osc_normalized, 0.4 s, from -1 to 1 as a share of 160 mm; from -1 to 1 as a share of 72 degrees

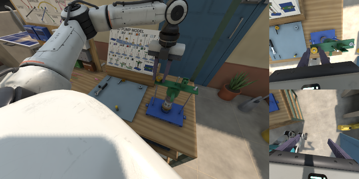R 337 -381 367, 0 0 -100, 0 -100 0, 128. L 477 232 254, 0 0 -100, 38 -92 0, 37. Base. Head 45 46. Camera 128 57 551, 50 49 -71, 70 -71 0

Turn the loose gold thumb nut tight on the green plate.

[0.000, 0.000, 0.000, 0.000, 0.000, 0.000, -1.00, -0.002, -0.002, 0.001, 0.003, 0.000, 0.622, 0.43, 0.000, 0.000, 0.000, 0.000, 0.000]
